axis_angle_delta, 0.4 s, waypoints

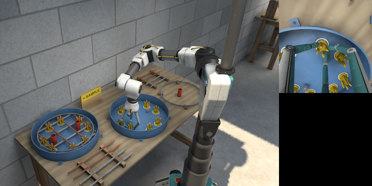R 433 -78 24, 8 -3 -100, 80 -60 8, 17, tips 0 -28 200, 7 4 199, -8 4 199. Base. Camera 354 1059 1073, 2 -82 -57, -100 -5 4

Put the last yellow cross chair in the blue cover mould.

position: 0.0 0.0 0.0; gripper: 3.7; thumb: 0.0 -1.2 0.0; index: 0.7 0.4 0.0; middle: -0.5 0.3 0.0
base: 0.0 0.0 0.0
